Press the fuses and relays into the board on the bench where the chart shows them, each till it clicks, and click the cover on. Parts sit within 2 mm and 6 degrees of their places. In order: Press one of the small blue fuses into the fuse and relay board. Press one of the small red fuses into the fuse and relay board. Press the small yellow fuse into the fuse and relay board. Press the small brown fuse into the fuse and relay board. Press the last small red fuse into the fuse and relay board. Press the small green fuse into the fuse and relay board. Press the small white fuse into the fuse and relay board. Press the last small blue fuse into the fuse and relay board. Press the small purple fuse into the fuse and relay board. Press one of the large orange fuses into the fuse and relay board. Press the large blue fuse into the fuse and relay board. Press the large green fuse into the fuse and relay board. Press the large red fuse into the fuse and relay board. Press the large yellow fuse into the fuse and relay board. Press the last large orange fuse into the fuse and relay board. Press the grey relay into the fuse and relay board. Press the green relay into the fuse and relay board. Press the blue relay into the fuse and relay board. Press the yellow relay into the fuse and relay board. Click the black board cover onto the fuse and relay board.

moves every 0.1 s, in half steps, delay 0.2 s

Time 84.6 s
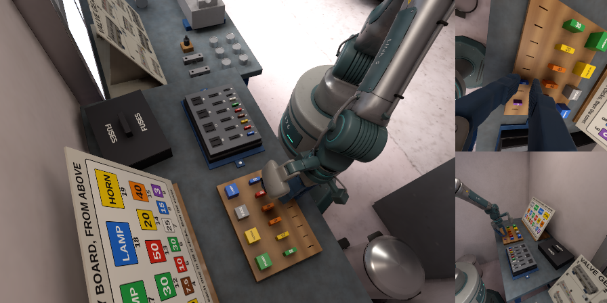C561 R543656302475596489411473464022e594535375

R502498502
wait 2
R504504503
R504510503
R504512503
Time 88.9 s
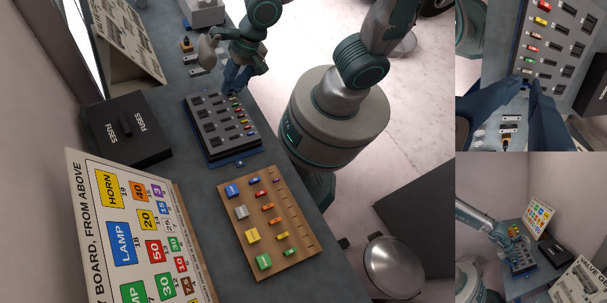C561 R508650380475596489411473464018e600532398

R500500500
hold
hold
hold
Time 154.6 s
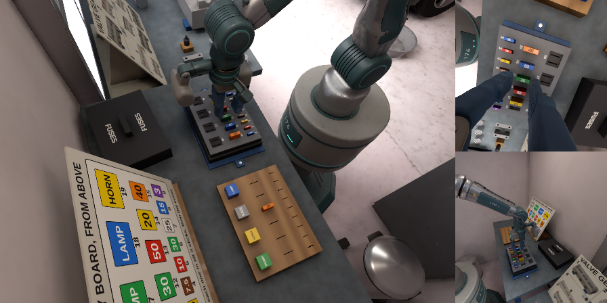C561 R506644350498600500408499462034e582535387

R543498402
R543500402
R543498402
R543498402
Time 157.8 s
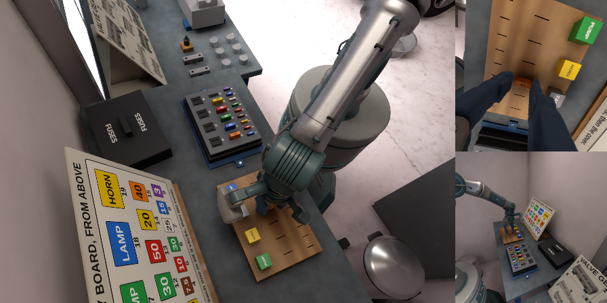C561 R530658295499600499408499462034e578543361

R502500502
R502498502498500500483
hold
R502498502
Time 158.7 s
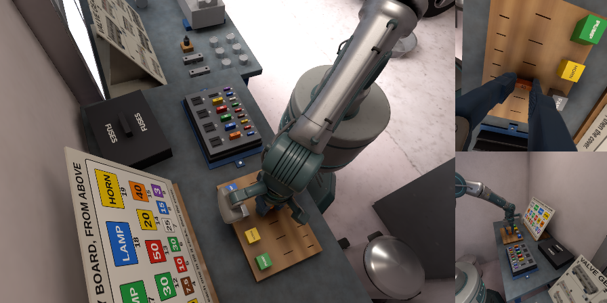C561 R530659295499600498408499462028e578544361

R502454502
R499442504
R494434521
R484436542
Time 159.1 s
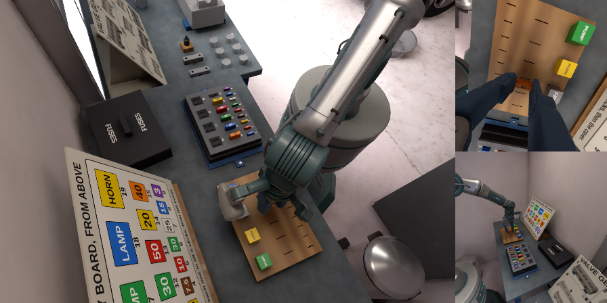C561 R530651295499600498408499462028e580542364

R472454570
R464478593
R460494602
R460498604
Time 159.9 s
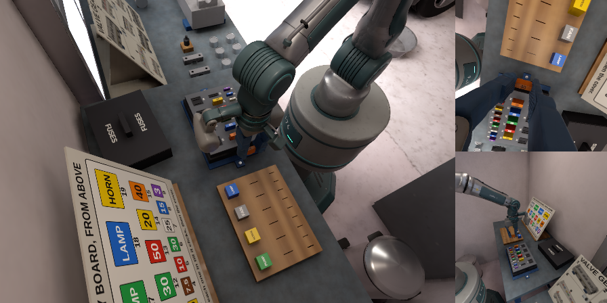C561 R516641330500600498408499462028e584535383

R458498604
R458498604
R460500604
R460500602
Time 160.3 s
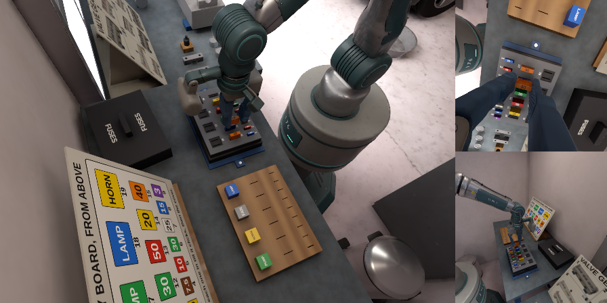C561 R506641352499600498408499462028e584535389

R464500593
R469500580
R478506561
R483512546
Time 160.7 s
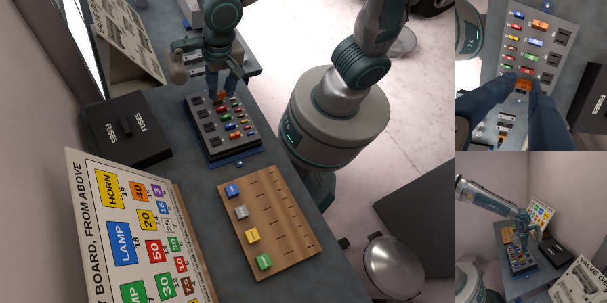C561 R498641371499600498408498462028e581535393

R491518527
R495518513
R499516504
R502510502
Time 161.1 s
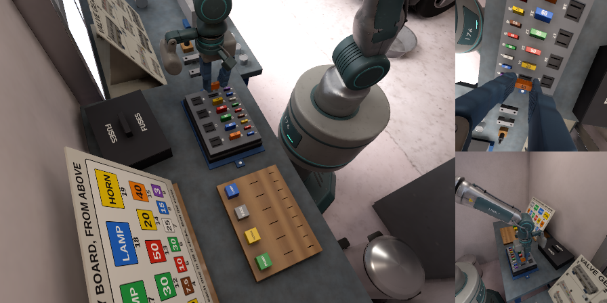C561 R496645378499600499408499462028e578536394

R502506500
R502502500
hold
hold
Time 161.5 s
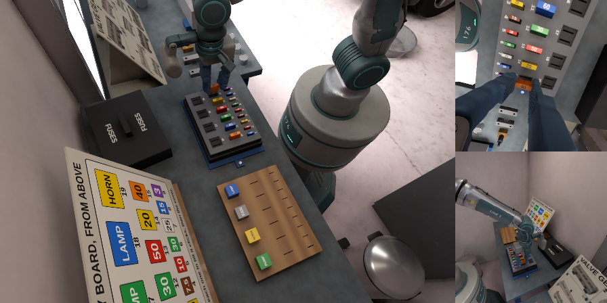C561 R495647378499600499408499462028e577536394

hold
hold
R502498498
hold
R502498498
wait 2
R502504500
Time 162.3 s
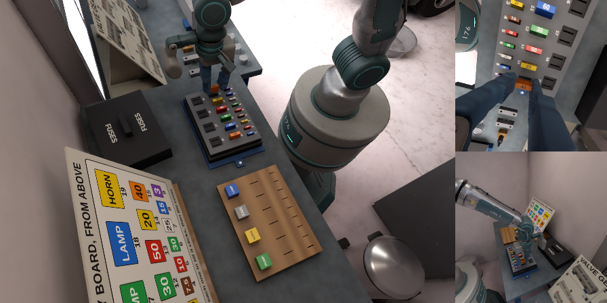C561 R496647378499600499408499462028e577536394

R502510500
R502512500
R502510500
R502510500
R502512500
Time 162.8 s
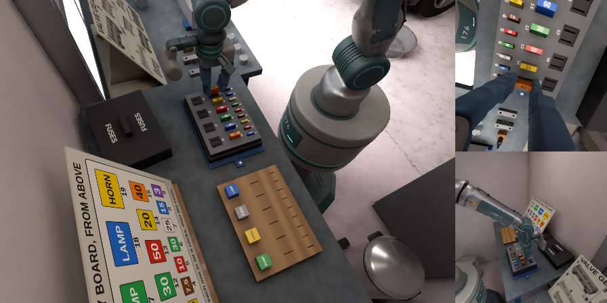C561 R496649378499600499408499462028e576536394

R502514500
R504516501
R504518501
R504522501
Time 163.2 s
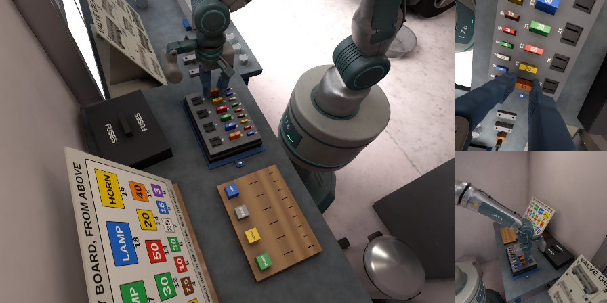C561 R495651378499600499408499462028e575537394

hold
hold
R502508500
R502502500500500502510
R502500500500500502506
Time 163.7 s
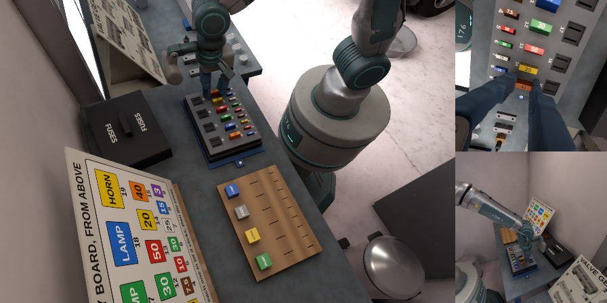C561 R495653378499600499408499462028e574537393

R502498500
hold
R502494498
R502486498
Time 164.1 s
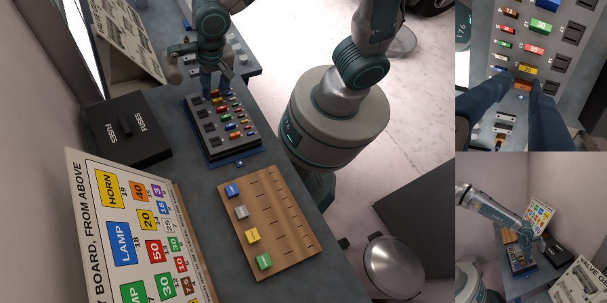C561 R495653378498600499408498462034e575537394

R500478498
R498470498
R500464492
R508470471500490500500
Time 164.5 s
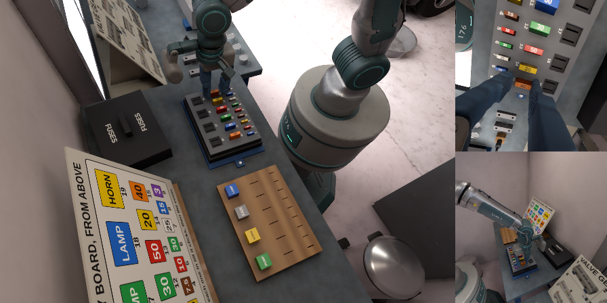C561 R495650378498600499408498462034e577536394

R514480448500480500500
R519490432500472500500
R520494426500466500500
R522498425500462500500
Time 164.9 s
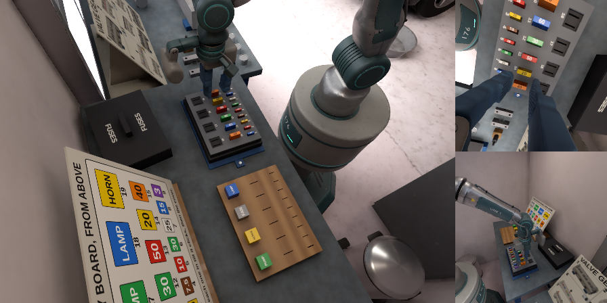C561 R497645370498600499412498453034e579536392

R522498425500460500500
R522498425498462500500
R522498425498462500500
R522498425498462500500
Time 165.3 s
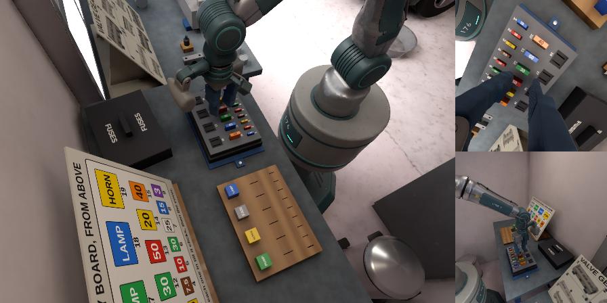C561 R501645354498600500429498430034e579536387

R522498425498462500500
R522498425498462500500
R520498424500462500500
R522498425500462498500
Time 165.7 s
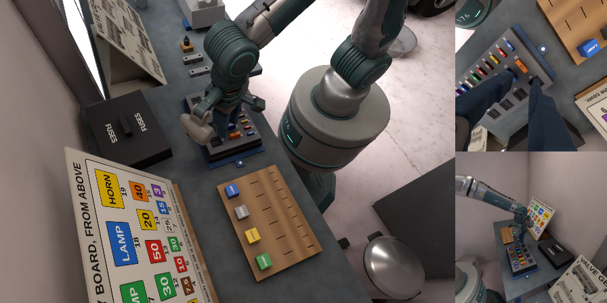C561 R506645337498600499451498413034e579537382

R520498424498462498500
R522498427498462500500
R522498427498462500500
R522498427498462500500
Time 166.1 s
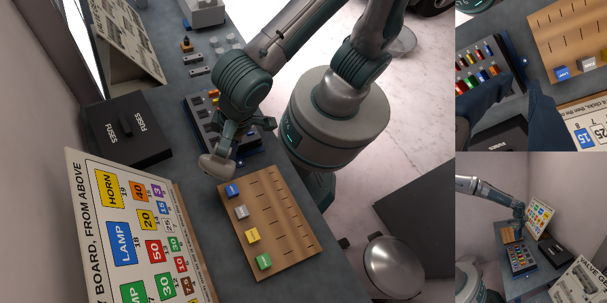C561 R510645321499600500478499403034e577539374

R520498426498462500500
R522498427498462500500
R522500427498462500500
R518506436498462500500
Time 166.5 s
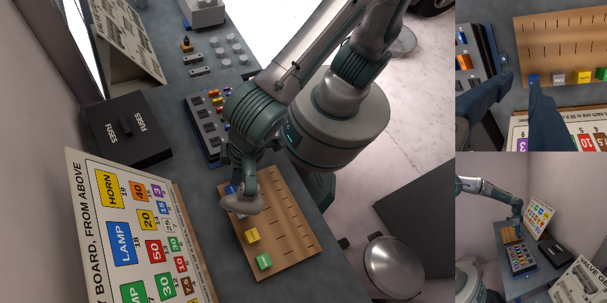C561 R515645304499600499506500400034e575542366

R516512448498464500500
R511516463498472500500
R508518477498482500500
R504518491
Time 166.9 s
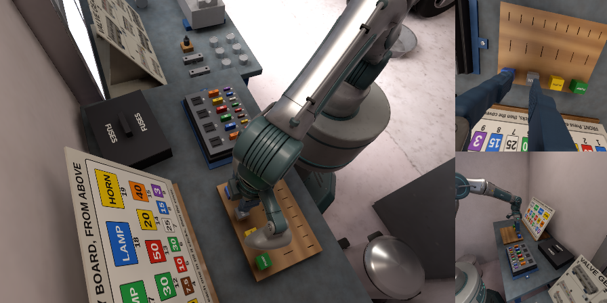C561 R519647291499600499533499406034e574546359

R503516496
R502512500500500500500
R502508502
hold
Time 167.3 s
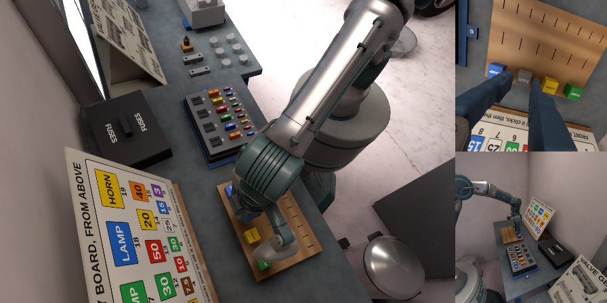C561 R519651288500600499538499408034e573547357

R502500502
hold
hold
R502496502
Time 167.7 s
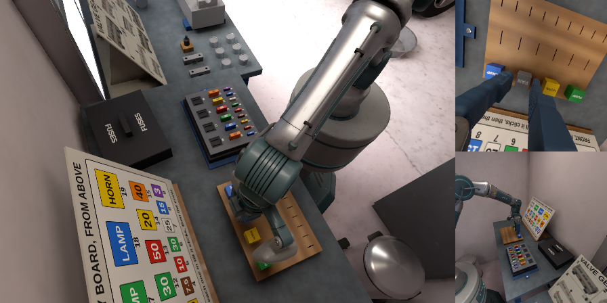C561 R519652289500600499538499408034e573547357

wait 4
R501496504
hold
hold
hold
R499506504
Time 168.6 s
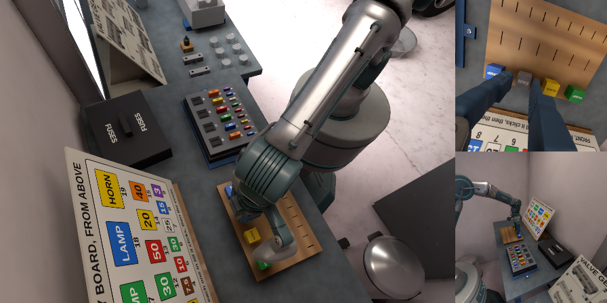C561 R519652289500600499538499408034e573547357

R499516504
R499520504
R501518504
R501516504
R501512504
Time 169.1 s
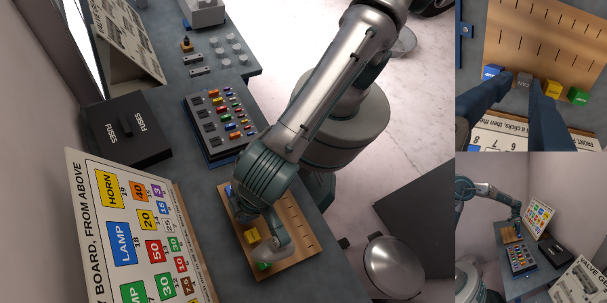C561 R519656289500600499538499408034e572548356

R501506504
R501502504
hold
hold
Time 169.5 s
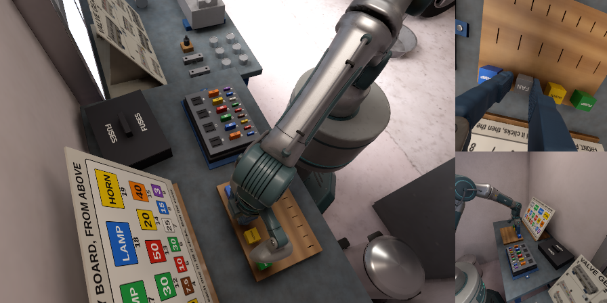C561 R519658289500600499538499408034e571549355

R501498504500500500482
hold
hold
hold
hold
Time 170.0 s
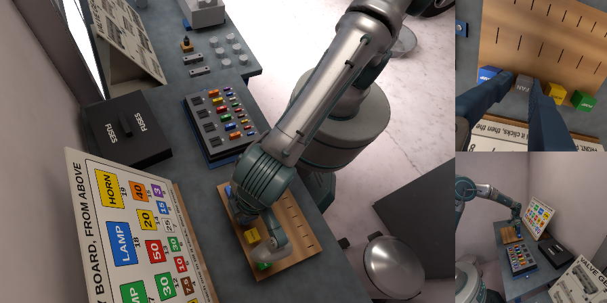C561 R519658289500600499538499408029e571549355

hold
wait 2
R500486502
R500472502
R501456504
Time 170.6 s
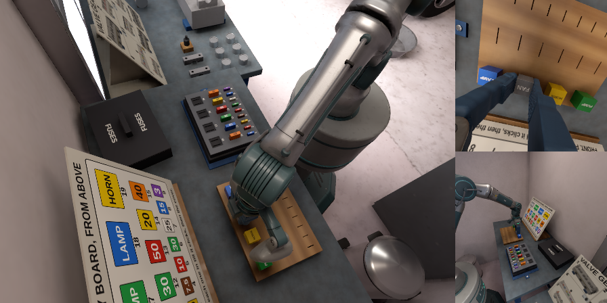C561 R519658289500600499538499408027e571548356

R501446506
R497434516
R490432531
R481448559
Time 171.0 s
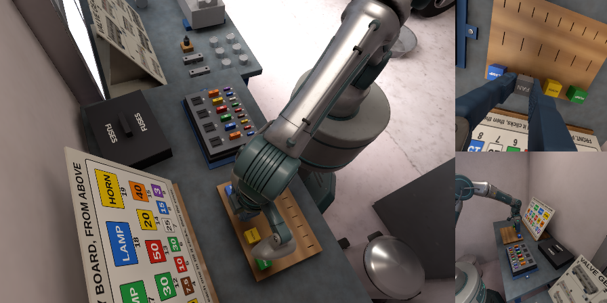C561 R519649290500600499538499408027e574546359

R474472585
R471488598
R470494602
R468496602
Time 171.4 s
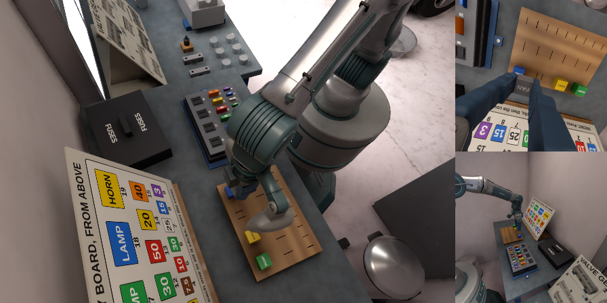C561 R514640304500600498538498408027e576541370

R469498598
R473500589
R477502577
R483510558
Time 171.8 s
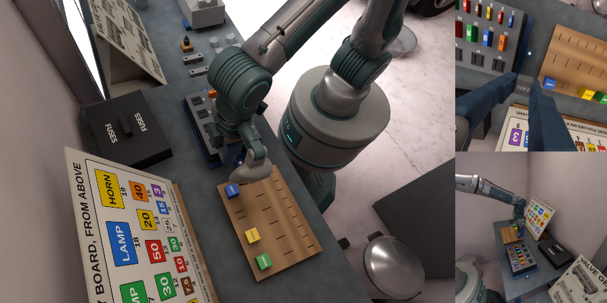C561 R506640327500600498538498408027e577538378

R488518541
R494520523
R500520512
R501516504
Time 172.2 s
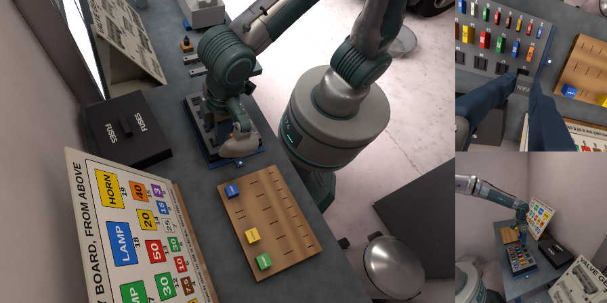C561 R503643336500600499538499408027e576538381

R502510502
R502504500
R502502500
hold
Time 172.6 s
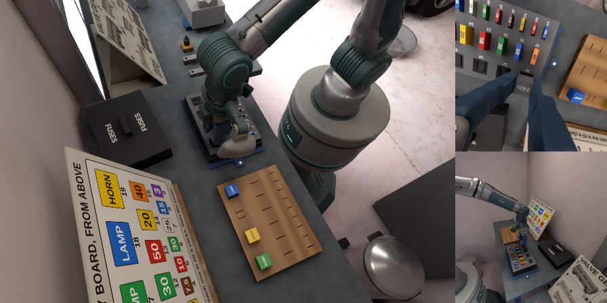C561 R503647336500600499538499408027e575538380

hold
hold
R502504502
R500510502
R500510500
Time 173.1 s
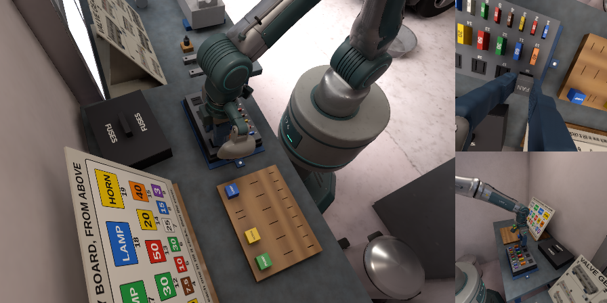C561 R503647336500600499538499408027e575539380

R502508500
R502510502
R502512502
R502516502
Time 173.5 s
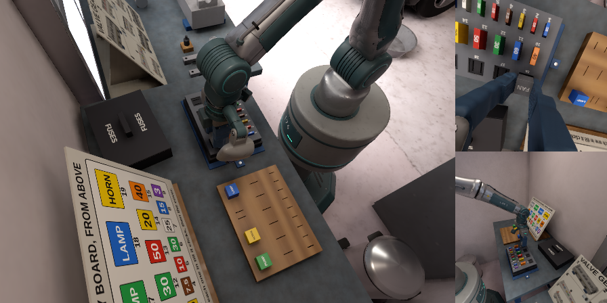C561 R503650336499600499538499408027e574539380

R502518502
R502522502
R502526502
hold
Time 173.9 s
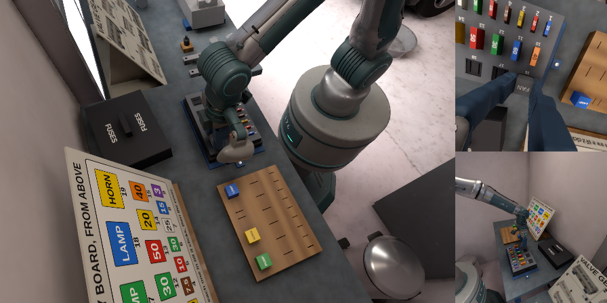C561 R503652336499600499538500408027e573539379

hold
R504510503
R504502503498500498510
R504498503498500498507
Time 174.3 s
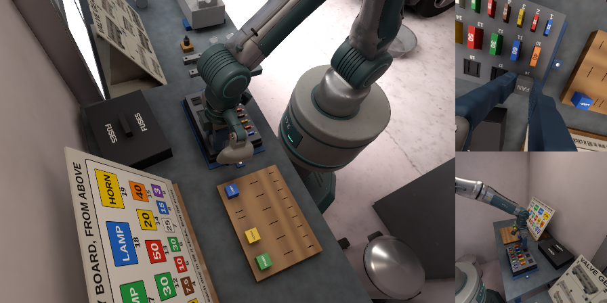C561 R503652336499600499538500408027e572540379

hold
R502496502500500500500
R502494502
R502484500
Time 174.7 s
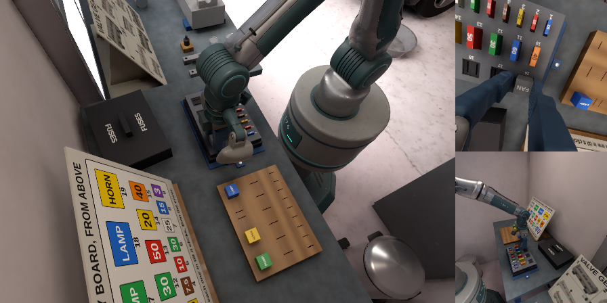C561 R503652336500600499538499408034e573540379

R504474499
R505462493
R507456483
R516466456
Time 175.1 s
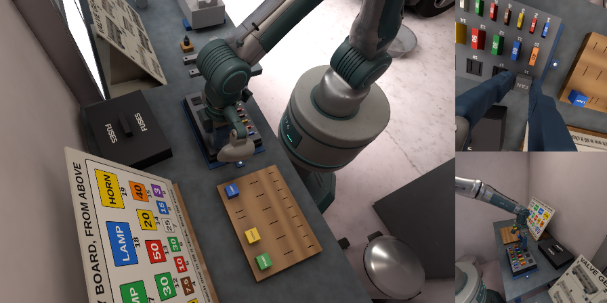C561 R503648335500600499538499408034e574539380

R528482430
R533496413
R536498407
R536498405
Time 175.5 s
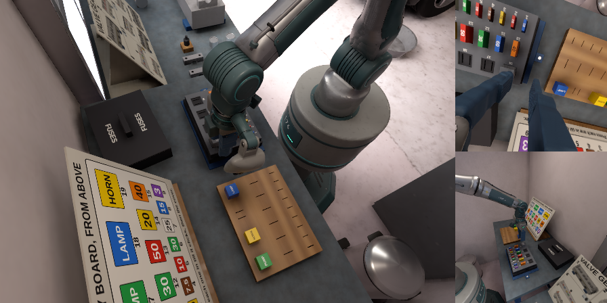C561 R509643319500600499538500408034e576539375

R537498403
R537498403
R539498404
R536498405498500502500
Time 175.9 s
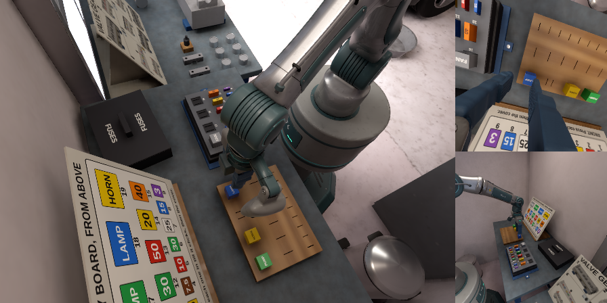C561 R516643301500600500538500408034e575543366

R536498405
R536498405
R536498407
R532504417
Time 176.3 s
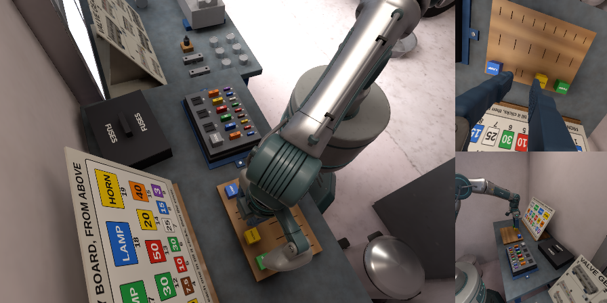C561 R525643277499600500538500408034e575548354

R528510430
R520518451
R514522468
R507522483
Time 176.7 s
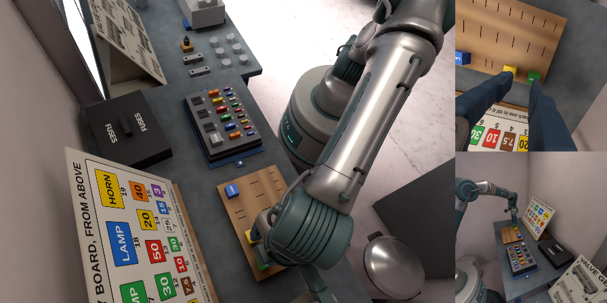C561 R529646264499600499538500408034e575554344

R505520493
R502514500
R502510502
R502506502
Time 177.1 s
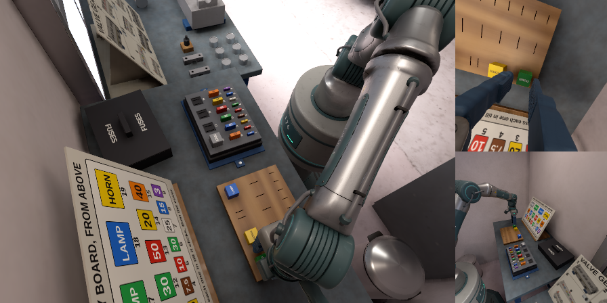C561 R530651262500600499538499408034e574556341

hold
hold
R501498504
hold
hold
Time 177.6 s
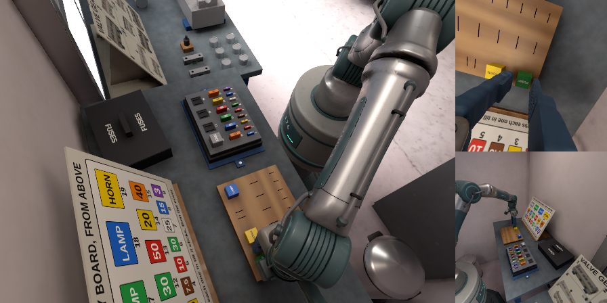C561 R530652262500600499538499408034e574556341

R502504502
R502514502
R500520502
R500520502
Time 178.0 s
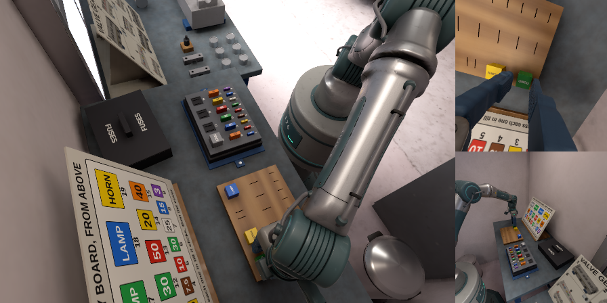C561 R530653262500600499538499408034e574557341

R501516504
R501510504
R501504504
R502502502
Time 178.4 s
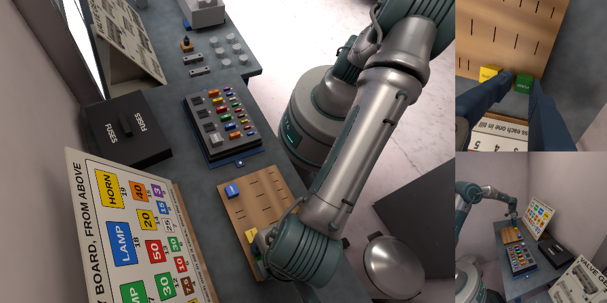C561 R530658262500600499538499408034e573558340

hold
R502498502500500500482
hold
hold
